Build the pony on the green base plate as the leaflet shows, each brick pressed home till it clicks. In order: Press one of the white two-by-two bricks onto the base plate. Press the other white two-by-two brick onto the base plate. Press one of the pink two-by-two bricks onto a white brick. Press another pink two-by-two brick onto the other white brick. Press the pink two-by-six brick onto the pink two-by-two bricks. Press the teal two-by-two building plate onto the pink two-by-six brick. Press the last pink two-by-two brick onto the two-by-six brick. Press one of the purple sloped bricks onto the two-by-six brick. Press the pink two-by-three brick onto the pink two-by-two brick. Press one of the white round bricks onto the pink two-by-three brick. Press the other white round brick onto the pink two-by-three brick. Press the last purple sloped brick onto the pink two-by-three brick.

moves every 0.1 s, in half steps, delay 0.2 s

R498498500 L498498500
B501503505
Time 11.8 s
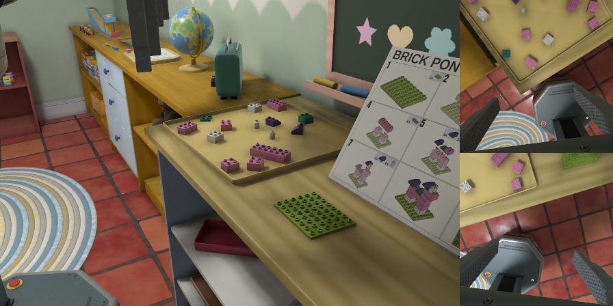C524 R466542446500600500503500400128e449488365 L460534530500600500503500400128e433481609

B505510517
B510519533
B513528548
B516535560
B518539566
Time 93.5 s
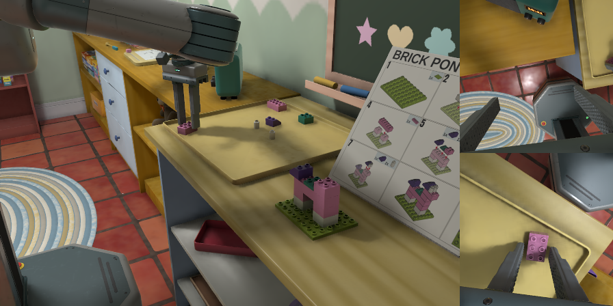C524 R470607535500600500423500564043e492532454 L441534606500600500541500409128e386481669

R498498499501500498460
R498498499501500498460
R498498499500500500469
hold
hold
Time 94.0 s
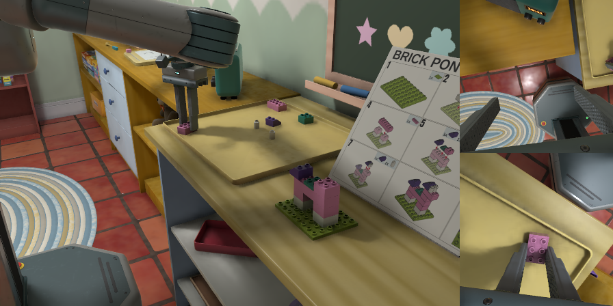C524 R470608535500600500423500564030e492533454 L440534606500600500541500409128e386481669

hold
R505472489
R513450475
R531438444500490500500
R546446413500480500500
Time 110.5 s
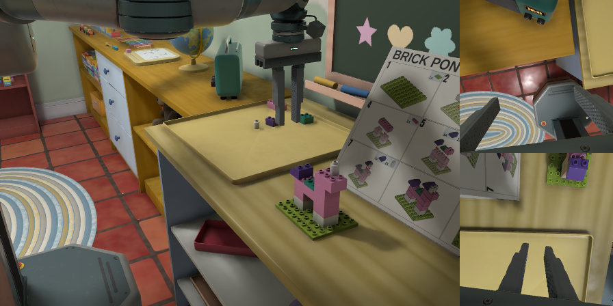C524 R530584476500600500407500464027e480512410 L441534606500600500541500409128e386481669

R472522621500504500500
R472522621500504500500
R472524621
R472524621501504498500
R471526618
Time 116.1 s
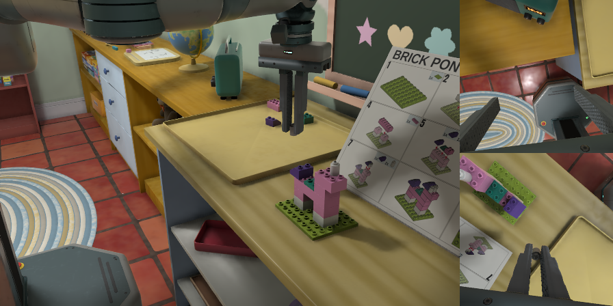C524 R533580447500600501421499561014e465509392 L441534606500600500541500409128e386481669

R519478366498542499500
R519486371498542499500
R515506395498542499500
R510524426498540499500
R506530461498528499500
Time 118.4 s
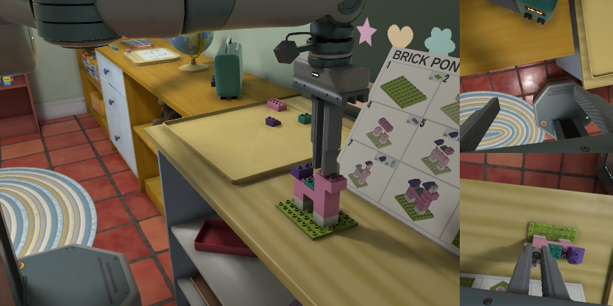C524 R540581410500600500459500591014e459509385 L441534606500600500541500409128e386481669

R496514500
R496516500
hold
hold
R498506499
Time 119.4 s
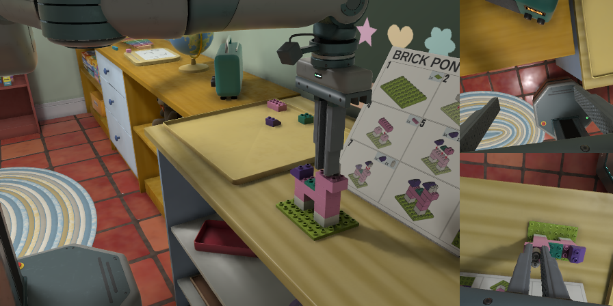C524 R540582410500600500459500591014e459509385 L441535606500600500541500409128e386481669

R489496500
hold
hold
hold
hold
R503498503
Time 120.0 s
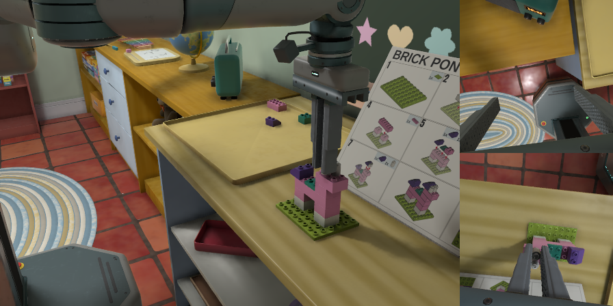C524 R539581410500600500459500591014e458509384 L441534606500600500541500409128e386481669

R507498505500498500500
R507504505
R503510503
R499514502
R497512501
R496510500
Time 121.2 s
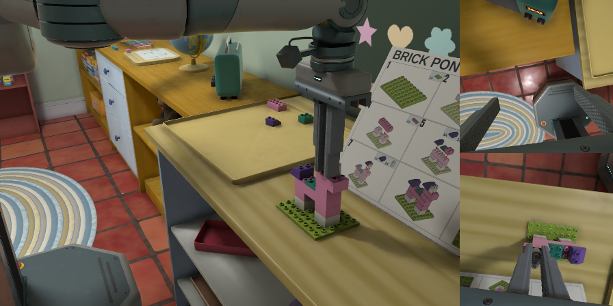C524 R540583410500600500457500590014e459509385 L440534606500600500541500409128e386481669

R497504501500500500513
R497502501
hold
hold
R497490501
R497466503
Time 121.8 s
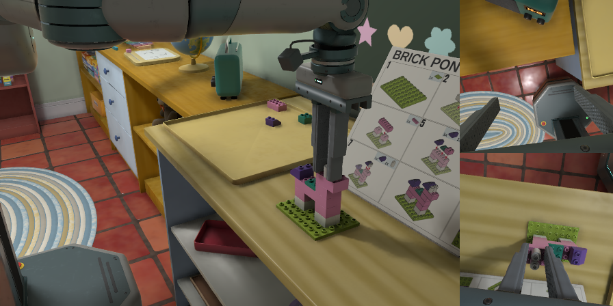C524 R540584411500600500457500590027e459510385 L441534606500600500541500409128e386481669

R497442512
R495424541500498500500
R491426577500496500516
R487450610500494500500
R486482627499494502500e541496537
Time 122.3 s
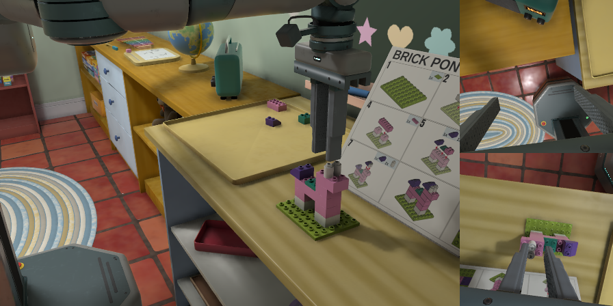C524 R540573417501600500456500590043e460507386 L441534606500600500541500409128e386481669

R486508633499494502500e544500543
R485520635500494500500
R485526635500494500500
R485528635500494500500
R485528635502494501500
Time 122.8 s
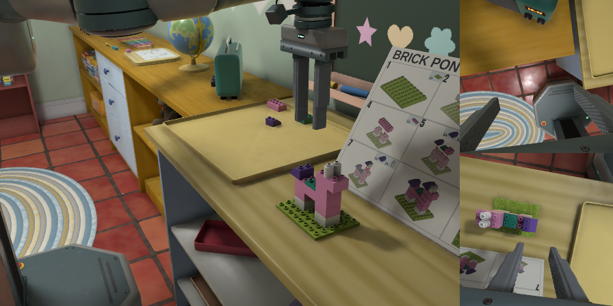C524 R538573442500600499453501588043e467507393 L441534606500600500541500409128e386481669

R486530633502494501500
R486528633502494501500
R486530633500494500500e552510581
R486528633501494498500e551512588
R486528633501494498500e549516593
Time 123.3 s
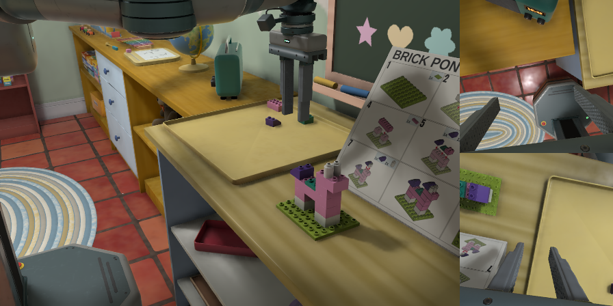C524 R535581475500600500448500586043e480511410 L441534606500600500541500409128e386481669

R486528633501494498500e547518599
R486530633502494501500
R486528633500494500500
R486528633500494500500
R486530633501494498500
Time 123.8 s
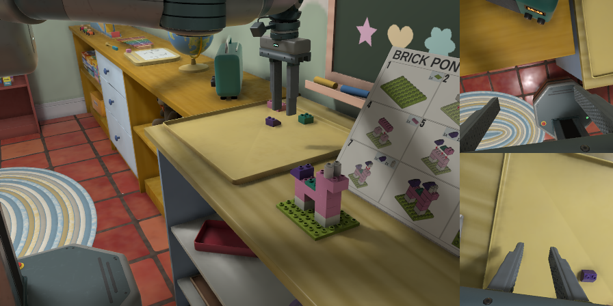C524 R532587505500600500444500583043e490515432 L441534606500600500541500409128e386481669

R487532632503494499500
R486534623503494499500
R488536608501494498500
R491536581501492498500
R493536556
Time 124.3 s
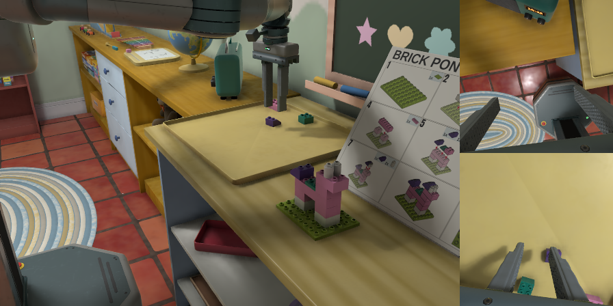C524 R530595533500600500441500580043e495520456 L441534606500600500541500409128e386481669

R496524529
hold
R499500502500498500500
hold
hold
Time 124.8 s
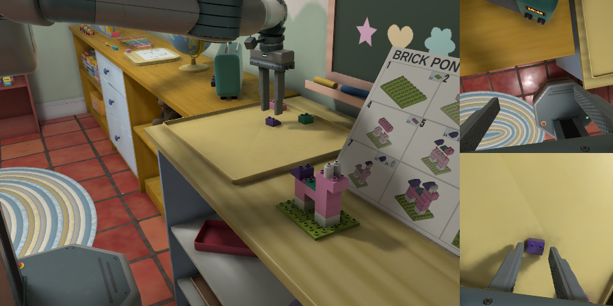C524 R529600541500600500438500579043e495523463 L440534606500600500541500409128e386481669

R499516497
R500534496
R500542496
R499532497
R498516499
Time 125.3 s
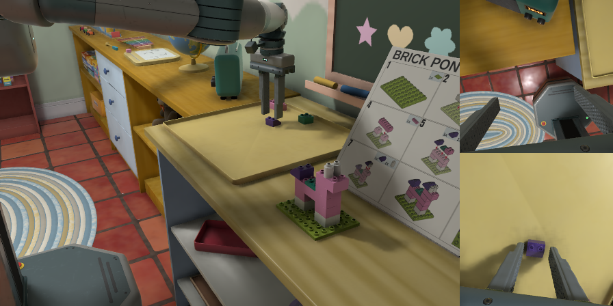C524 R529605541500600499438500578043e494525464 L440534606500600500541500409128e386481669

hold
hold
R498498499501500498460
R498498499500500500460
R498498499500500500465
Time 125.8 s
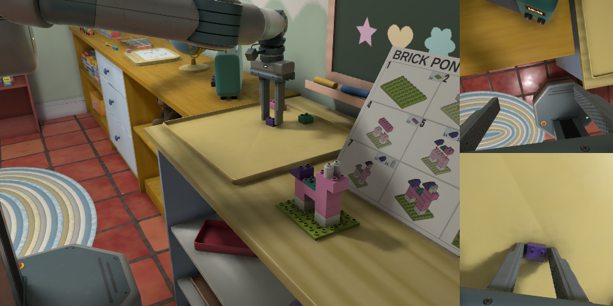C524 R529607541500600500438500578035e494526464 L440534606500600500541500409128e386481669

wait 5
R499500497
R498500495
hold
hold
hold
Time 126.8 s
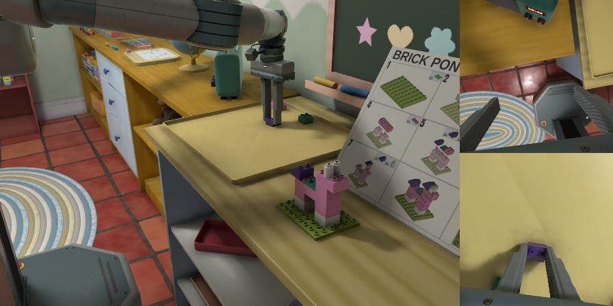C524 R529607540500600500438500578030e494526464 L440534606500600500541500409128e386481669

R500474489
R500452474500498500500
R505436439500486500500
R506440407502474501500
R509450379500464500500
R510460371500462500500
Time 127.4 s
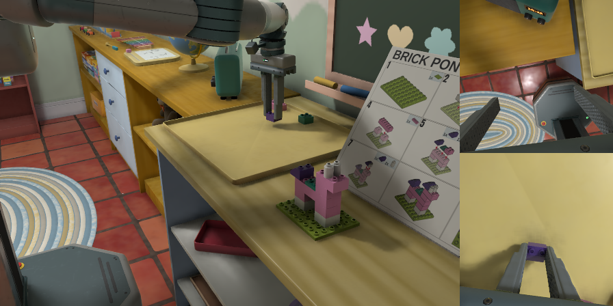C524 R530600534500600500434501575030e494522454 L440535606500600500541500409128e386481669

R511466370499460502500
R511470370499460502500e475474402
R511470370499460502500
R509470369500462500500
R509470369500462500500
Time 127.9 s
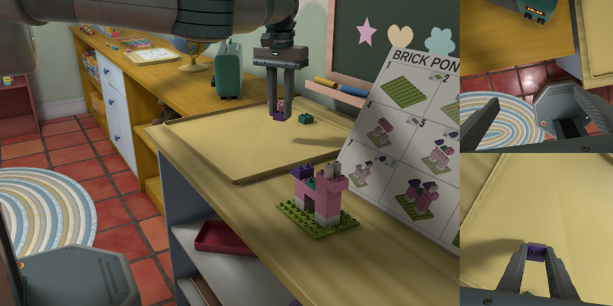C524 R533592505500600500415500552030e489516429 L441534606500600500541500409128e386481669

R509470369500462500500
R511470370498460499500
R510470371497460501500
R510468371497460501500
R510468371500462500500
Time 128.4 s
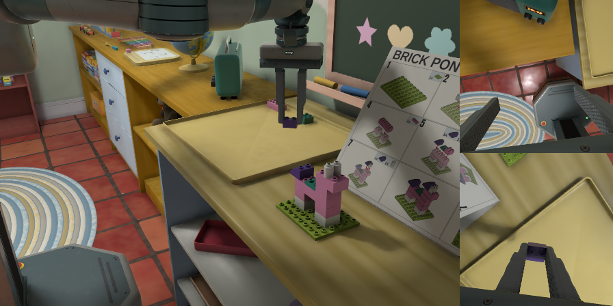C524 R535586479500600501404500528030e481513412 L441534606500600500541500409128e386481669

R509470369500462500500
R509470369500460500500
R508470371498460499500
R510470371498460499500e464484458
R510476371498460499500e464486463
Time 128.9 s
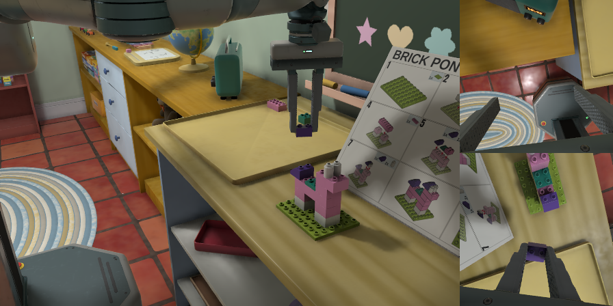C524 R538579447500600501400500495030e468509395 L441534606500600500541500409128e386481669

R509484373498460499500e472492470
R506502396498460499500e477498477
R504520425498462499500
R501528461498474499500
R500526485
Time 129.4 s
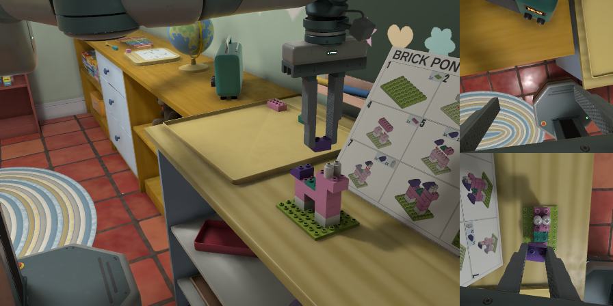C524 R540576422500600501405500467030e462507388 L441534606500600500541500409128e386481669

R499514497
hold
hold
hold
hold
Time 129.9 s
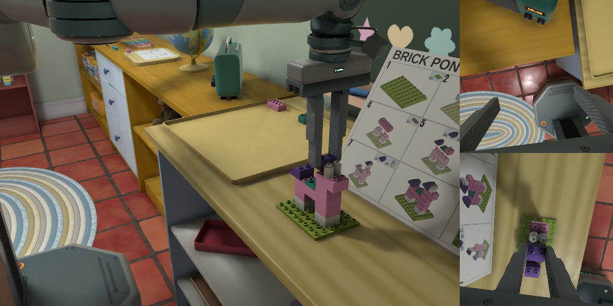C524 R541581417500600500410500457030e461508387 L441534606500600500541500409128e386481669

hold
R497496503
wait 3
R500498496
R501500492
R501504492
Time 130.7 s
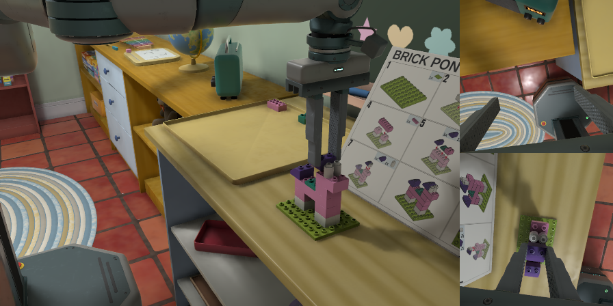C524 R541581417500600500410500457030e461508387 L441534606500600500541500409128e386481669

R499510497
R497514501
R495516502
R495514502
R495512502502498501500
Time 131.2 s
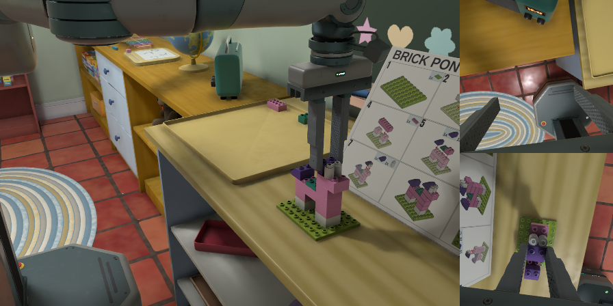C524 R541583416500600500410500457030e461509387 L440534606500600500541500409128e386481669

hold
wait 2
R497508501
R497504501502500501513
hold
R497502501
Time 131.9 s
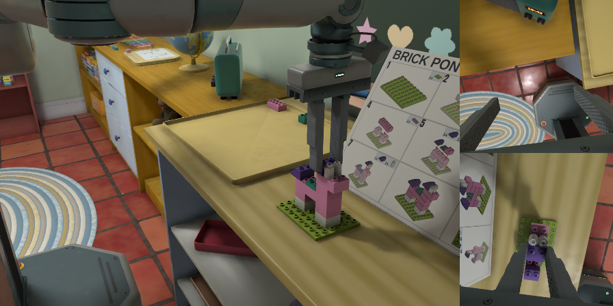C524 R541583416501600500410501457030e461509387 L440534606500600500541500409128e386481669

hold
R495488502 L495498502
R495466502
R493438501
R477410508
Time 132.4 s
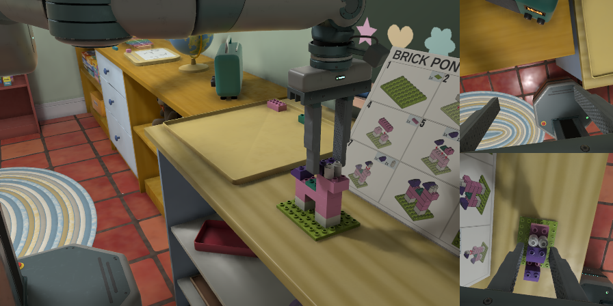C524 R541583416500600501410501457043e460509387 L441534606500600500541500409128e385481669

R454400515
R437412520
R432436521
R452464516
hold
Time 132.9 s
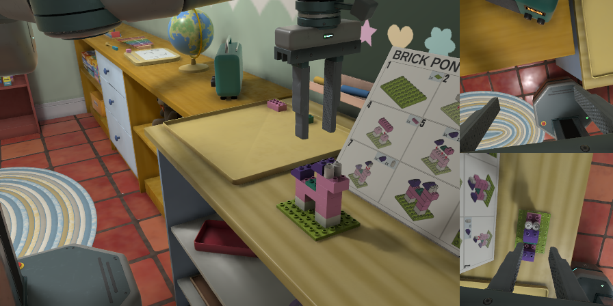C524 R533565418501600500410501457043e454505382 L441534606500600500541500409128e386481669

hold
hold
hold
hold
hold
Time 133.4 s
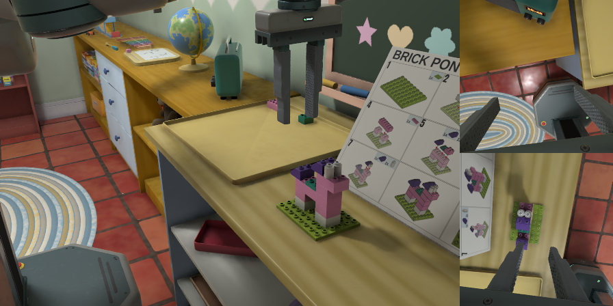C524 R529562420500600501410501457043e453505381 L441534606500600500541500409128e386481669

hold
hold
hold
hold
hold
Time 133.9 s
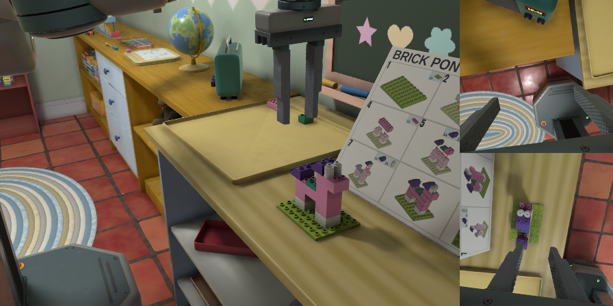C524 R529562420500600501410501457043e453505381 L441534606500600500541500409128e386481669

hold
hold
hold
hold
hold
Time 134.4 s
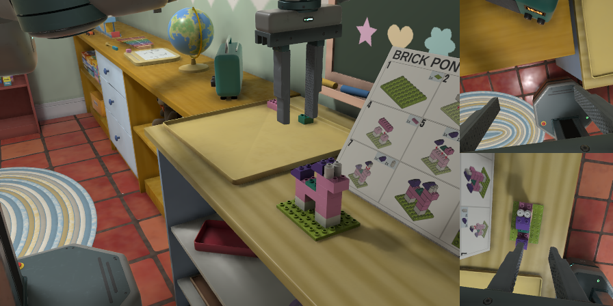C524 R529562420500600501410501457043e453505381 L441534606500600500541500409128e386481669

done
